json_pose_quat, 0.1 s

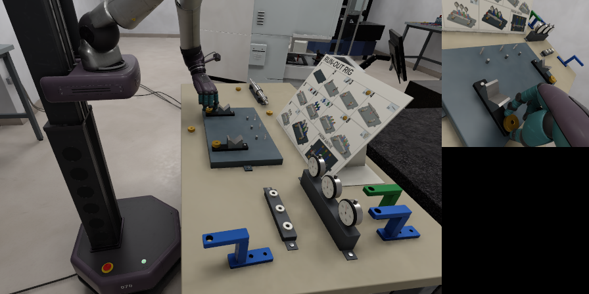R 400 -16 914, 1 0 -100, 35 -94 1, 5, tips 4 31 125, 29 57 126, 6 45 75, -9 41 67, -20 39 60. Base. Camera 236 -910 1331, 20 81 -55, 98 -21 4
{"arm": {"position": [0.400, -0.016, 0.914], "rotation": [0.003, 0.984, 0.176, 0.004], "gripper": 0.005, "thumb": [0.004, 0.031, 0.125], "index": [0.029, 0.057, 0.126], "middle": [0.006, 0.045, 0.075], "ring": [-0.009, 0.041, 0.067], "little": [-0.020, 0.039, 0.060]}, "base": [0.000, 0.000, 0.000]}

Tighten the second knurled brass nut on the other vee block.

{"arm": {"position": [0.401, -0.015, 0.914], "gripper": 0.000, "thumb": [0.019, 0.045, 0.120], "index": [0.020, 0.043, 0.119], "little": [-0.020, 0.039, 0.061]}}
